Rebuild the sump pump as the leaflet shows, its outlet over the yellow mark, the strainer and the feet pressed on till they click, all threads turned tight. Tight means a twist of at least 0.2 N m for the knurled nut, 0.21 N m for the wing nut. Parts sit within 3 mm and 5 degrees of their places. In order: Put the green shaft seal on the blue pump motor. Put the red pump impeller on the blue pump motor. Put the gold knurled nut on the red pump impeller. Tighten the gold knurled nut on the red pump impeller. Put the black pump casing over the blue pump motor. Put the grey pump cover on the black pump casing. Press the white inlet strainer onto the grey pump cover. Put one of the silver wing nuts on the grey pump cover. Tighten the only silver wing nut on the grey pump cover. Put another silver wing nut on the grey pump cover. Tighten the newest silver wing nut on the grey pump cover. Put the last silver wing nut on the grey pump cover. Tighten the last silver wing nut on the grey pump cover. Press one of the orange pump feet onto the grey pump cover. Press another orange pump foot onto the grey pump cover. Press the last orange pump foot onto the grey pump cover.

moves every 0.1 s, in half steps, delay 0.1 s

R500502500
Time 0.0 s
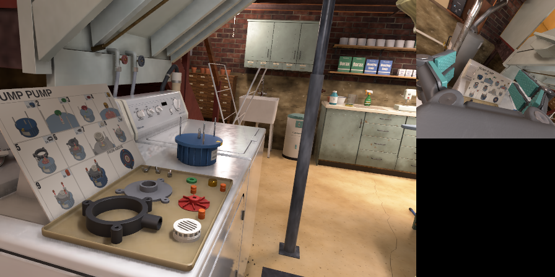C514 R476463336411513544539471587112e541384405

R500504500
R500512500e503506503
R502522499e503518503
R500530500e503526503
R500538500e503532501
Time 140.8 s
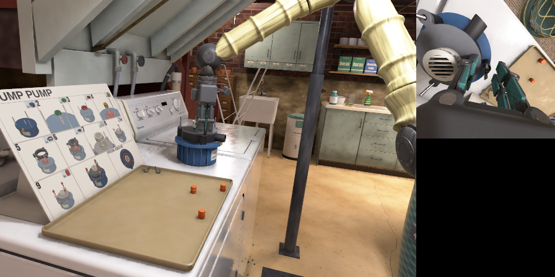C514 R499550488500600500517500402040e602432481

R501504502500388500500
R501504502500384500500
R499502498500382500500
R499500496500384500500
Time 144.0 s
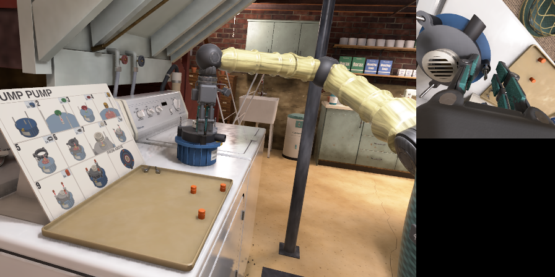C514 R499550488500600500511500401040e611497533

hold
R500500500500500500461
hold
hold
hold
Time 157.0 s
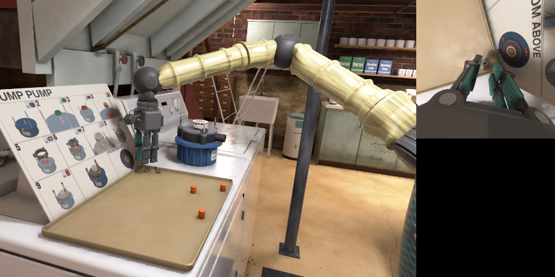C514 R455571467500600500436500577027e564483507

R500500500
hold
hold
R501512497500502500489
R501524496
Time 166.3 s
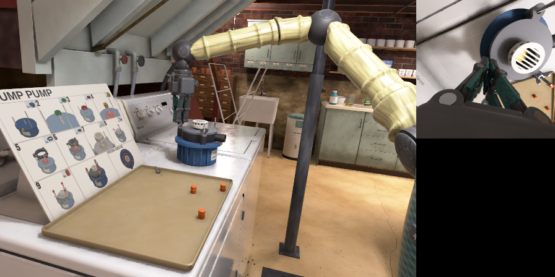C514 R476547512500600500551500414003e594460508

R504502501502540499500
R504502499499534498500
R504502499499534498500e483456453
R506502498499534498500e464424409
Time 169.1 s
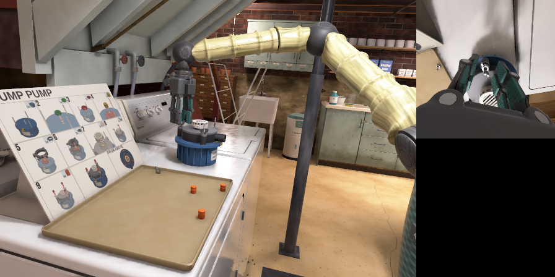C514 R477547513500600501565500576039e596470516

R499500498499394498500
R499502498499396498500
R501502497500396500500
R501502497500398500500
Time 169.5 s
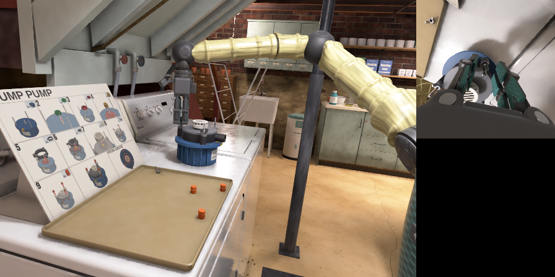C514 R477547513500600500490500599039e596478521

R502500499500400500500
R499500498500398500500
R499502498500398500500
R501502497500398500500
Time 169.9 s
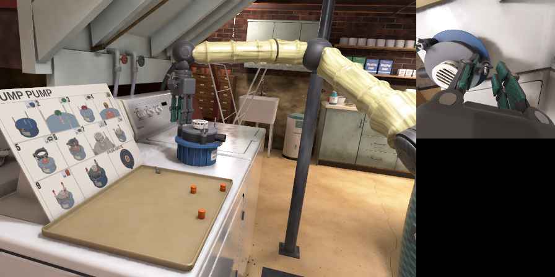C514 R477547513500600500417500555039e597484524

R501502497500398500500
R499500498500400500500
R499500498502398499500
R499502498502398499500
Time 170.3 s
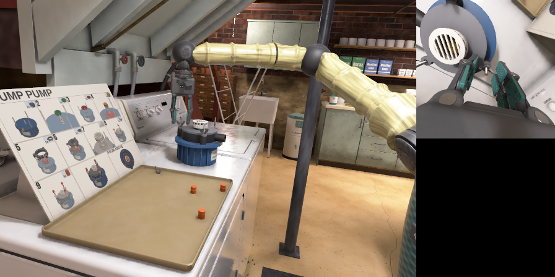C514 R477547513500600500400500490039e597488526

R501500497500398500500
R502502499500400500500
R502502499500400500500
R499500498500398500500
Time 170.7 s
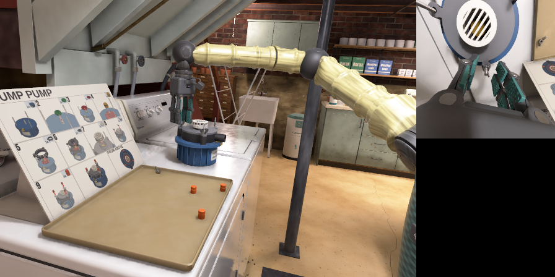C514 R477547513500600500436500423039e597491527

R499500498500408500500
R499502498500446500500
R501502497502482499500
hold
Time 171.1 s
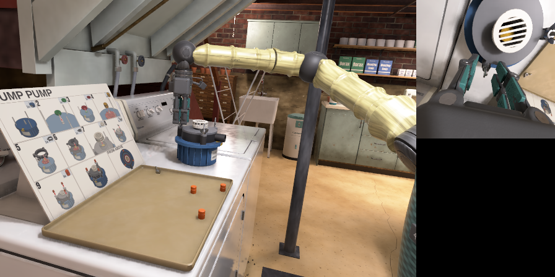C514 R477547513500600500494500400039e597494528

hold
R499500498500502500461
hold
R499500498500500500500
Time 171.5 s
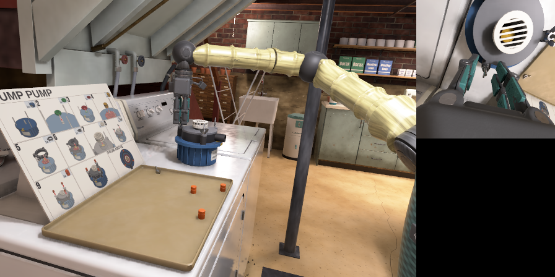C514 R477547513500600501494501400039e597494528

hold
hold
hold
R502500499500510500500
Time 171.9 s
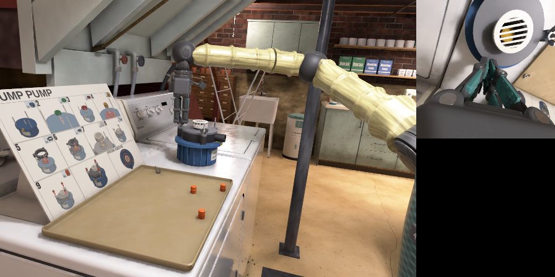C514 R477547513500600501494501400003e596494528

R502500499500548500500
R502500499500584500500
R502500499500600500500
R502500499500602500500
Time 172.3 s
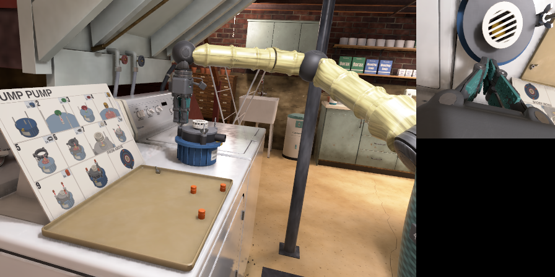C514 R477547513500600500461500408003e597492528

R502500499500604500500
R502500499500604500500
R502500499500604500500
R502500499500602500500
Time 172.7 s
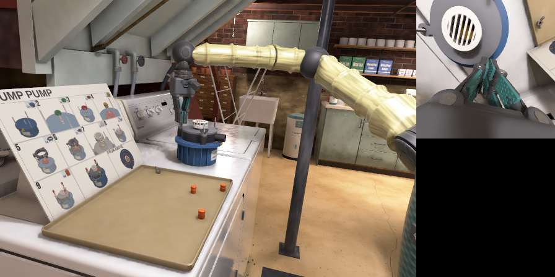C514 R477547513500600500407500462003e597489526

R502500499500602500500e502472489
R502500499500602500500
R502500499500604500500
R502500499500604500500
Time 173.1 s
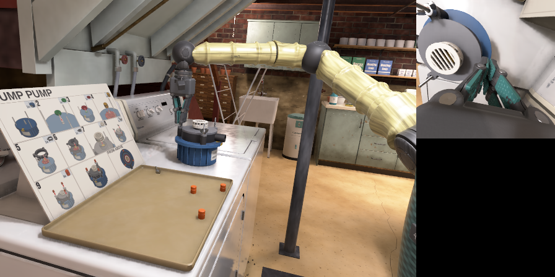C514 R477547513500600500411500547003e597484524

R502500499500604500500
R502500499500602500500
R502500499500602500500
R504500499500604500500
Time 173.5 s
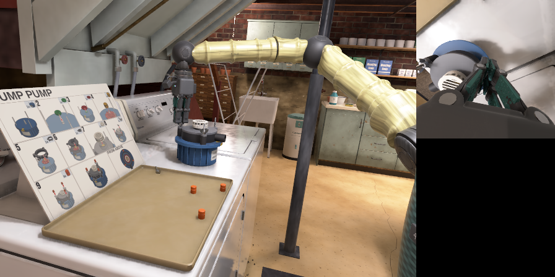C514 R477547513500600500470500595003e596479521

R504500499500606500500
R504502499500608500500
R502502499500608500500
R501502497500608500500
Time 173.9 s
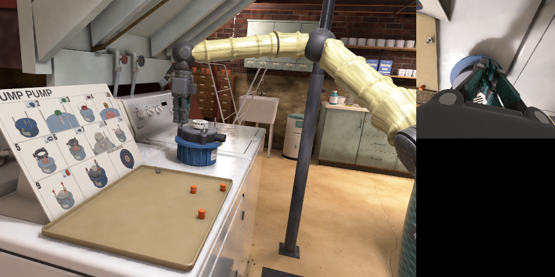C514 R477547513500600500539500592003e596474519

R501502497502606499500
R501502497500606500500e493454467
R501502497500608500500
R501502497502610499500
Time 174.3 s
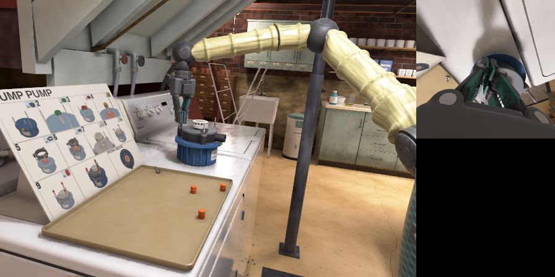C514 R477548513499600500597501525003e595464511

R501502497499612498500
R501502497500612500500
R499502498500612500500
R499502496500614500500
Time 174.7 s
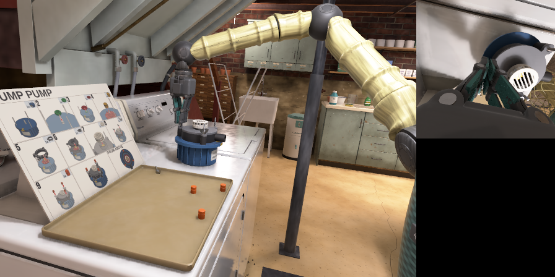C514 R477548513499600500583501444003e591454502

R499502496500612500500
R499502496500600500500
R499502498500592500500e475460441
R497500499500568500500e475464445
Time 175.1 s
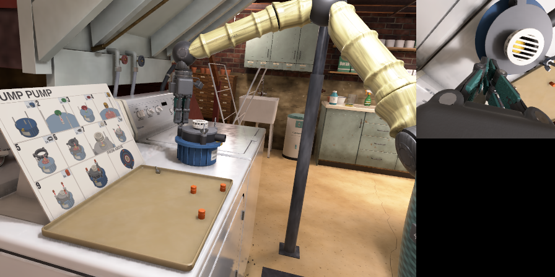C514 R477548512500600500516500401003e586445490

R497500499500532500500
hold
hold
R497500499500500500533
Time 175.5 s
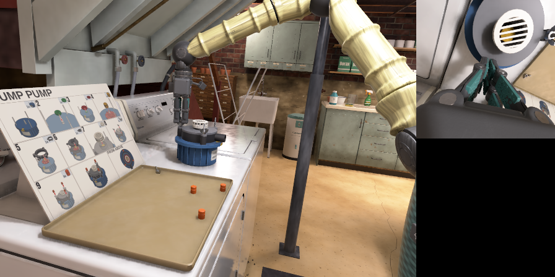C514 R477548512500600500493500400003e584443486

hold
hold
hold
R501500497500490500500
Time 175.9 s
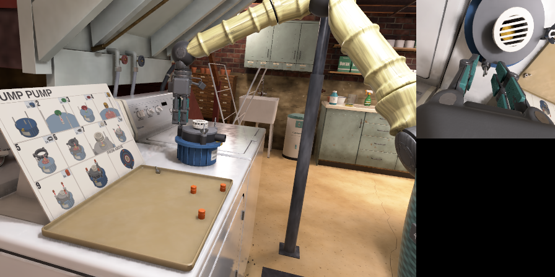C514 R476548512500600500493500400039e584443486

R501500497502448499500
R503502497500406500500
R503504501500388500500
R503502501500384500500
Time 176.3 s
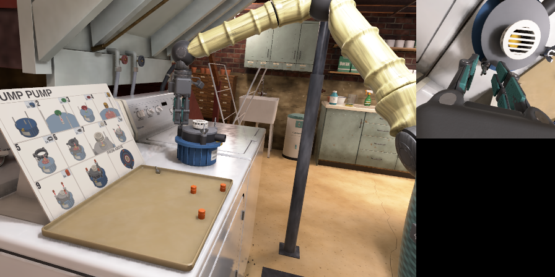C514 R476547512500600500530500405039e587446493

R499500498500384500500
R499500498500386500500
R502502499500388500500
R502504499500390500500
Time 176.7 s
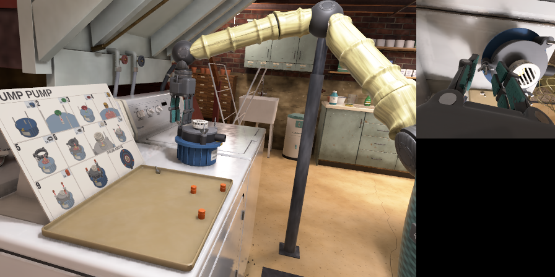C514 R477547512500600501593500463039e592457505

R499504498500392500500
R499502498500394500500
R499500498500394500500e508532523
R501502497500394500500
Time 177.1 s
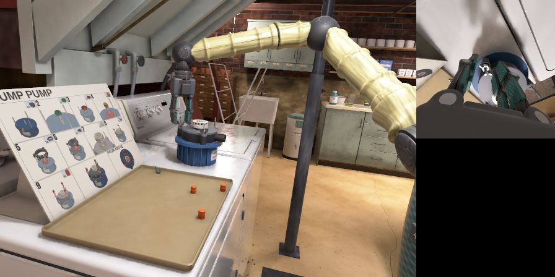C514 R477548513500600500590500544039e595467514

R501502497500392500500
R500500500502392499500
R500502500502396499500
R501502497500396500500
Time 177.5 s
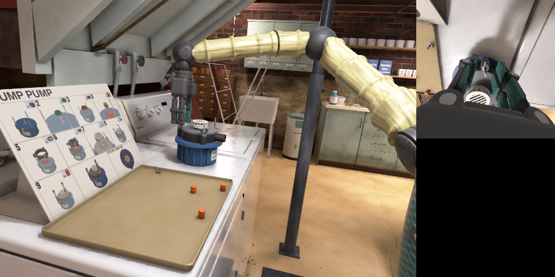C514 R477547513500600501529499596039e596474519

R501502497499398498500
R499502498500398500500
R499502498500398500500
R501500497500398500500
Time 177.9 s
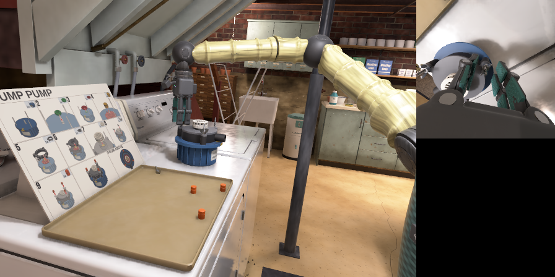C514 R477548513500600501453499588039e597481522

R501500497500398500500
R499500498500398500500
R499502498502398499500
R499502498502400499500
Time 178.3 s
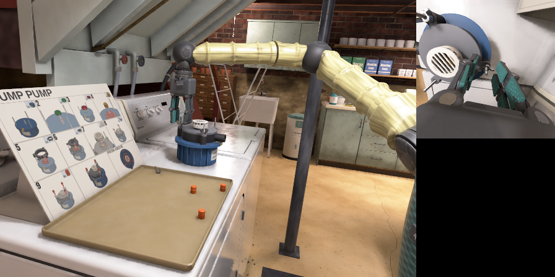C514 R477547513500600500402500519039e597487525

R501500497499398498500
R502502499499398498500
R499502498500398500500
R501502497500398500500
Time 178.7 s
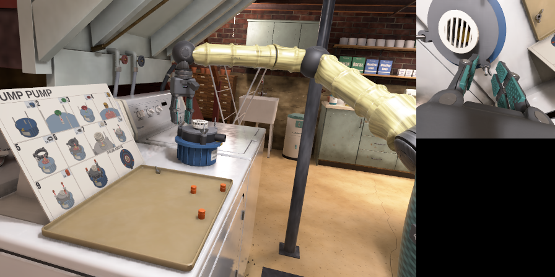C514 R477547513500600500412500453039e597490526

R501500497500398500500
R499500498500400500500
R499502498502410499500
R499500498500446500500
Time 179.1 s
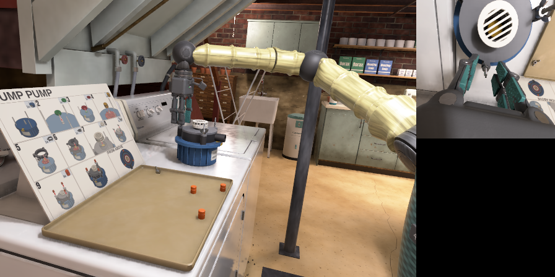C514 R477548513500600500470500405039e597493528

R501500497500482500500
hold
hold
R499500498500500500461
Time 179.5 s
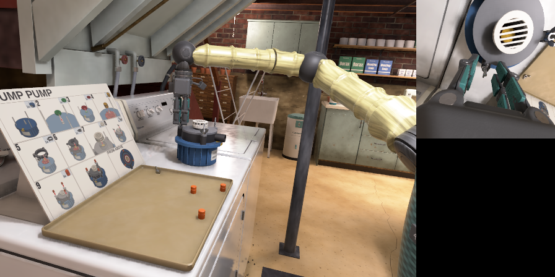C514 R477548513500600500494500400039e597494528

hold
hold
hold
hold
hold
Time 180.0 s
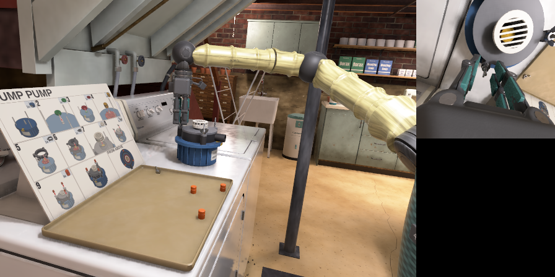C514 R477547513500600500494500400010e596494528

hold
hold
R501502497500510500500
R501502497500548500500
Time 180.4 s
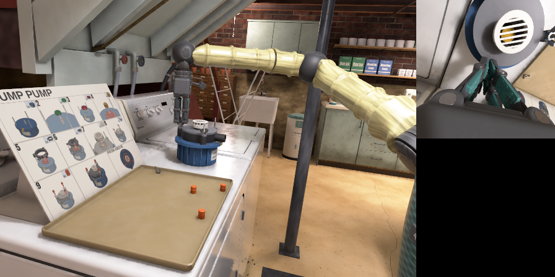C514 R477548513500600500493500400003e596494528

R501502497500586500500
R502502499500600500500
R502502499500602500500
R502502499500602500500
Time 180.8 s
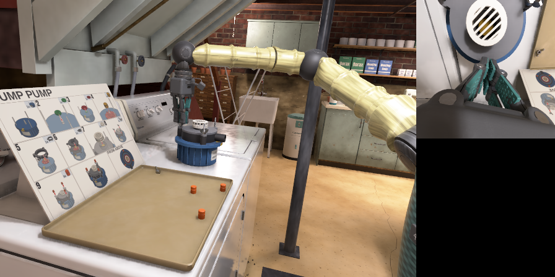C514 R477548513500600500436500423003e597492527

R502502499500602500500
R502502499500602500500e503474490
R502502499500602500500
R502502499500602500500
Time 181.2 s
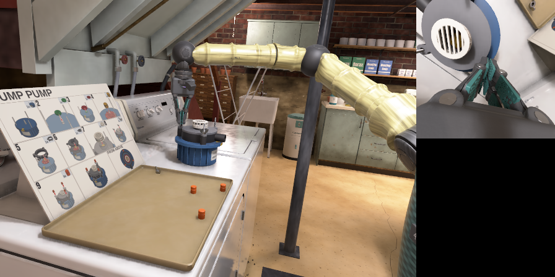C514 R477548513500600500400500491003e597488526

R502502499500602500500
R502502499500602500500
R502502499500602500500
R502502499500602500500
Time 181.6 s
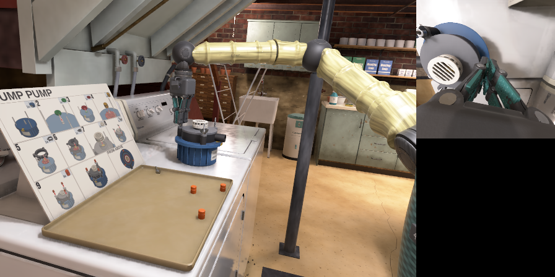C514 R477548513500600500429499571003e597482523

R502502499500602500500
R504502499500602500500
R504502499500604500500
R504502499500604500500
